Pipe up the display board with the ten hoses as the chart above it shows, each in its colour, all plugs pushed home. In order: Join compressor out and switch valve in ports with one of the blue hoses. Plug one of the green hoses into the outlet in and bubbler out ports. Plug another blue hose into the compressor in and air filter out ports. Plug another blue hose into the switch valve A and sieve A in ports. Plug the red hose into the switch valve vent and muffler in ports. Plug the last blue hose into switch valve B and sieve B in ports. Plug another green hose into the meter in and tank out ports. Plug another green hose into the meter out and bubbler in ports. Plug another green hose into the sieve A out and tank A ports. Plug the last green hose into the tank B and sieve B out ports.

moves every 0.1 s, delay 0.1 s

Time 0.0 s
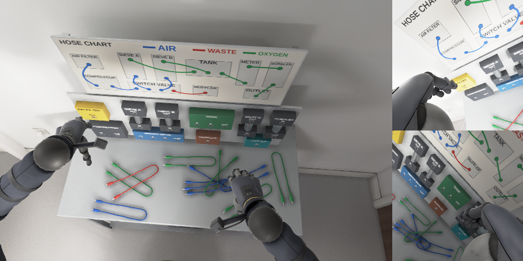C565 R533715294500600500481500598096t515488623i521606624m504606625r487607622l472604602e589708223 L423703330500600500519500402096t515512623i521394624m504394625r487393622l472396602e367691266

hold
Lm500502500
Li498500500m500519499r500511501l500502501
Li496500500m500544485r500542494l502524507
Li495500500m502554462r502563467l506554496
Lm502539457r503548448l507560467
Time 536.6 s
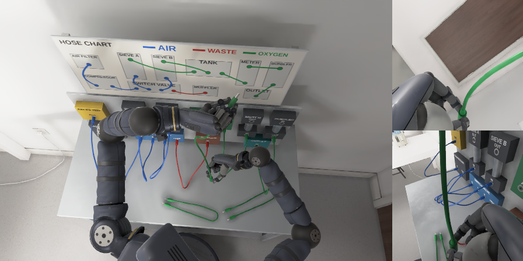C565 R519777326461577449432514572004t515534624i515562625m507543575r490540567l478539560e598767273 L526664341573500568432500573002t517466623i517444625m506455563r490457556l478458551e433722350

Rt500501500i500499500
Rt501509497i502491497m500500499r500500498l501500499
Rt502520492i503480492m500500497r500500497l501500497
Rt504529486i506471486r500500497
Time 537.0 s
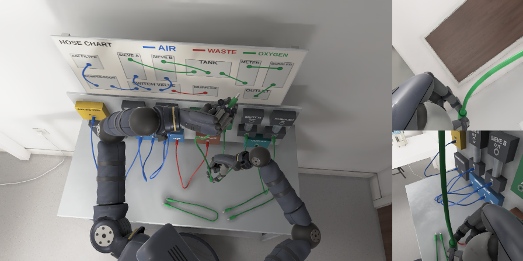C565 R519777326461577449432514572001t515536624i516560625m507543574r490540565l479539559e598767273 L526664341573500568432500573002t517466623i517444625m506455563r490457556l478458551e433722350

Rm500500497r500500497l501500497
Rt503528487i506471486m500500497r500500497
Rm500500497r500500497l501501497
Rm500500497r500500497
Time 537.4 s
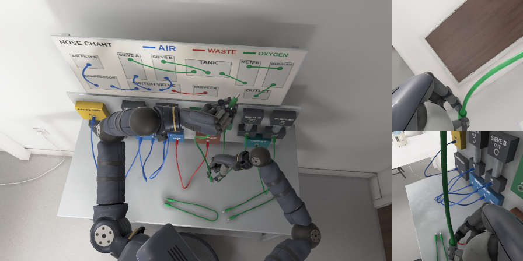C565 R519777325461577449432514572000t515537624i516559625m507543570r490540562l479539556e598767273 L526664341573500568432500573002t517466623i517444625m506455563r490457556l478458551e433722350

hold
Rm500500497r500501497l500500498
hold
Rt502520492i504479491r500500499
Rt501506498i501494498m500500501r500499501l500500501
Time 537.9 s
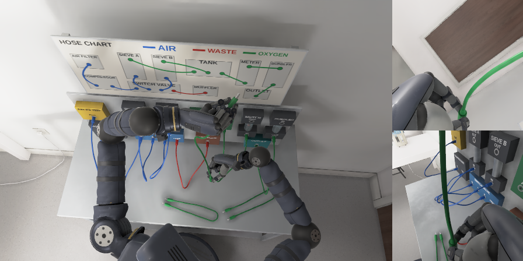C565 R519777325461577449432514572000t515537624i516559625m507544566r491541558l479540552e598767273 L526664341573500568432500573002t517466623i517444625m506455563r490457556l478458551e433722350

Rt500499500i499501500m500500502
Rt500498500i499502500r500500501
Rt500497500i499503500 Lt502472488
Rt500495500i499504500r500500501l501500501
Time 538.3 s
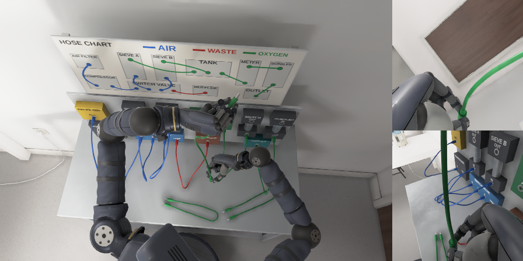C565 R519777325461577449432514572004t515534624i516562625m507544568r491540559l479540553e598767273 L526664341573500568432500573002t517466623i517444625m506455563r490457556l478458551e433722350

Rt500488500i499511500m500500502r500500502l500500503
Ri500508500m499500505l500500503
Rr500500502l500500503
Ri500501500r500500502l500500503
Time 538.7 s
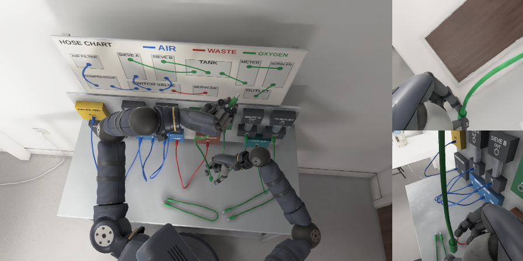C565 R519777325461577449432514572020t515523624i515571625m506543572r491540561l479540556e598767273 L526664341573500568432500573002t516466623i517444625m506455563r490457556l478458551e433722350

Rm500500502l500500502
Rr499500502l500500502
Rr499500502
Rr500500502
Rr500500502
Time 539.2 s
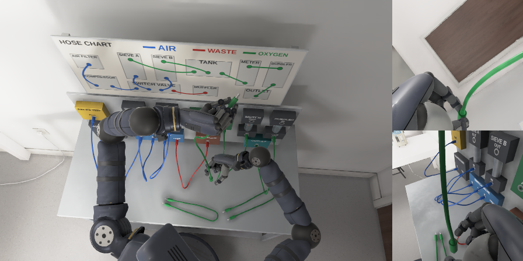C565 R519777325461577449432514572021t515522624i515572625m506543574r490540565l479539559e598767273 L526664341573500568432500573002t516466623i517444625m506455563r490457556l478458551e433722350

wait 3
R499500500t500504501i500495500
R498500501
Rt500504500i500495500
R500499500499500500500t500505500i500494500
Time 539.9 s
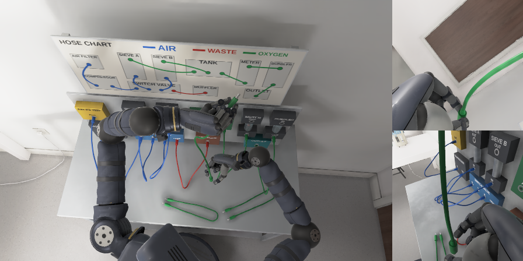C565 R519777326461577449432514572015t515526625i515567626m506543574r490540566l479539559e598767273 L526664341573500568432500573002t516466623i517444625m506455563r490457556l478458551e433722350

Rt500505500
R500500500t500505500i500494500
Rt500505500i500494500
Rt500505500i501494500
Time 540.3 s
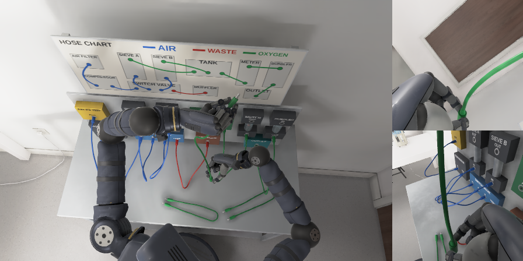C565 R519777326461576448432514572005t515532625i515560626m506543574r490540566l479539559e598767273 L526664341573500568432500573002t516466623i517444625m506455563r490457556l478458551e433722350

Rt500505500i501494500
Rt500506498i501493498
Rt502517493i503482492m500500498r500501498l500500498
Rt503528488i505473486m500500497r500500497
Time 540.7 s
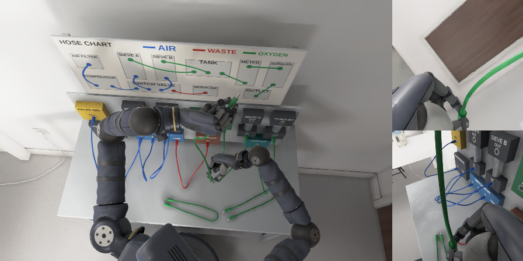C565 R519777326461576448432514572002t515533624i516557626m506543573r490540565l479540559e598767273 L526664341573500568432500573002t516466623i517444625m506455563r490457556l478458551e433722350

Rt504531486i506471485m500500497r500500497l501500497
Rm500500497r500500497
Rm500500497r500500497l501501498
Rm500500497r500500497l500500498
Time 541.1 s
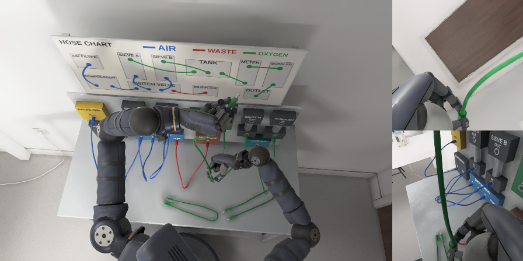C565 R519777326461576448432514572001t514534624i516557625m506544570r490540562l479540556e598767273 L526664341573500568432500573002t516466623i517444625m506455563r490457556l478458551e433722350

Rm500500497r500500497l500500498
hold
Rm500500497r500501497l500501498
hold
Rm500500497l500501498
hold
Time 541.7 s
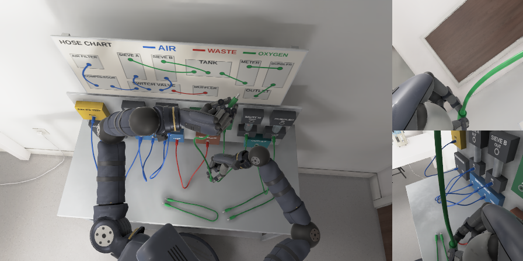C565 R519777326461576448432514572001t514535624i516557625m506544564r490541557l478541552e598767273 L526664341573500568432500573002t516466623i517444625m506455563r490457556l478458551e433722350

Rt506530486m500501498r500501499l500501499
R502500502502499500500 L501503500500499500500
R505499508505496498500e499493503 L503510502499498501500
R511499517510493495500t505529487r499502500 L507520505497496503500
R517499526516490492500 L511532508495494505500t504472487
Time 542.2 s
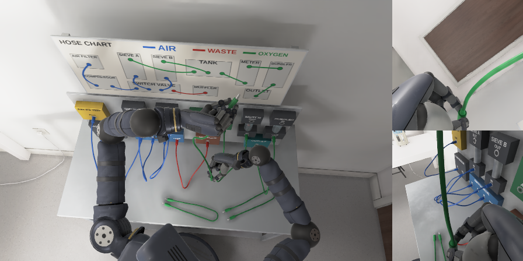C565 R520777328464580451430512570001t515535624i516557625m506545563r490542556l478542551e597764275 L527666342572502570430500572002t516466623i517444625m506455563r490457556l478458551e433724350

R524499534522487491500 L515543510493491506500
R530498539527485490500 L519551511492489507500
R534498540530484489500 L521555512491488507500
R536498537532485490500 L521557512491488507500
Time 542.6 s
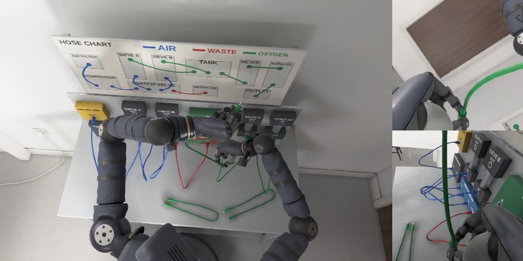C565 R530777342481594472420502559001t515535624i516557625m506545563r490543556l478542551e594761278 L532683346562514577422500563002t516466623i517444625m506455563r490457556l478458551e434728352

R539497533533487490500e509497492 L520557512490489507500
R541497529533488491500 L521556512490489506500
R543495523533489491500 L521556513490488506500
R546496517533491491500 L521557513489488505500
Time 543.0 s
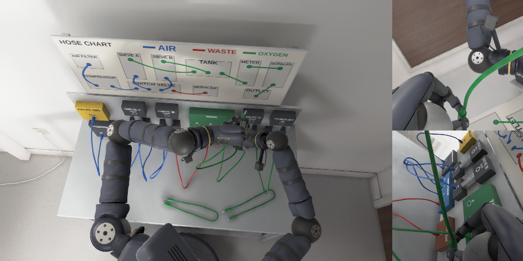C565 R547776359497599517409490539001t515535624i516557625m507545563r490543556l478542551e597760276 L541709352546531583413500549002t516466623i517444625m506455563r490457556l478458551e439735353

R548495510533493490500 L521557513489488505500
R550493504533493489500 L521557514489488504500
R551491497533494489500 L520556514489488504500
R553491492533494489500e516521457 L520556514489488503500e518521497
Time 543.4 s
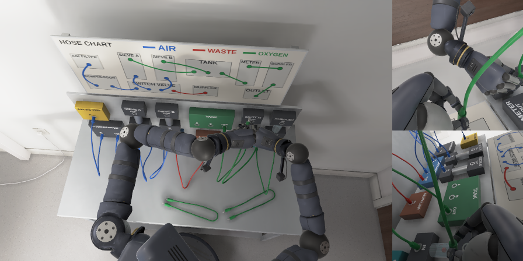C565 R568773366505579561403489522001t515535624i516557625m507545563r490543556l478542551e605767263 L549734358528547584405500532002t516466623i517444625m506455563r490457556l478458551e447744353

R551492490532494489500e511521460 L519553513490489502500
R546492489528495490500 L516547511491491502500
R535494491522496493500 L512537509492493501500
R524496494515497495500 L507525507495495500500
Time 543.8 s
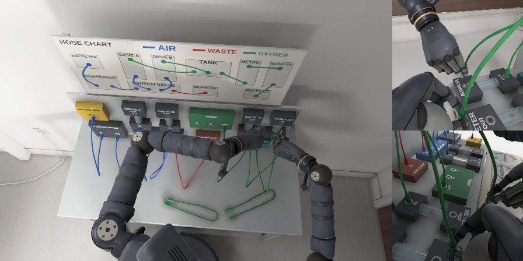C565 R590768363508542590401496511001t515535624i516557625m507545563r490543556l478542551e610776247 L557757364513561578401500516002t516466623i517444625m506455563r490457556l478458551e455753352

R513498497509498497500 L504514504497497500500
R504499499504500498500
hold
R499499499
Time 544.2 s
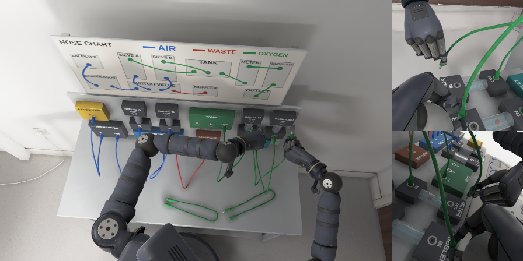C565 R597766362508527596400500508001t515535624i516557625m507545563r490543556l478542551e609780243 L559765366508565575401500510002t516466623i517444625m506455563r490457556l478458551e458757351

hold
R500500500
hold
hold
hold
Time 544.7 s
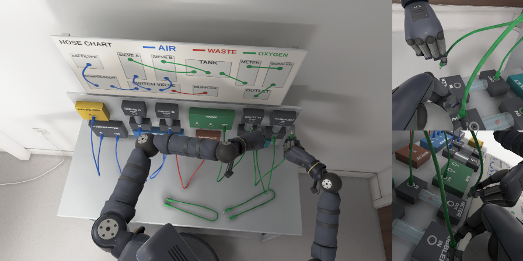C565 R597766361508527596400500508001t515535624i516557625m507545563r490543556l478542551e609780243 L559765366508565576401500511002t516466623i517444625m506455563r490457556l478458551e458757351

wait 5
L500504503
L501510507501500500500
L503516511
L504519513
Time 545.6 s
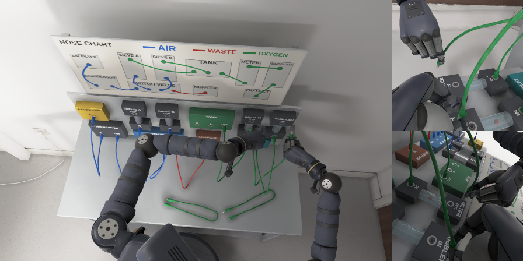C565 R597766361508527596400500508001t515535624i516557625m507545563r490543556l478542551e609780243 L559768368508564576401500511002t516466623i517444625m506455563r490457556l478458551e457758351

L503517514501501500500
L502512514
L501507511
L500503508
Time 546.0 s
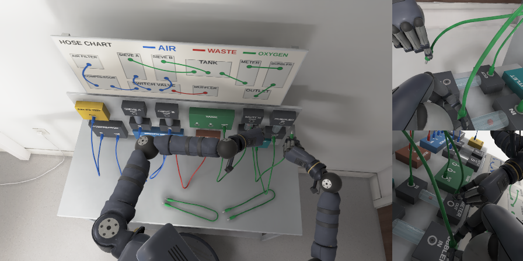C565 R597766361508527596400500508001t515535624i516557625m507545563r490543556l478542551e609780243 L561774374509564577401500511002t516466623i517444625m506455563r490457556l478458551e457762350

L500501506
L500500505
hold
hold
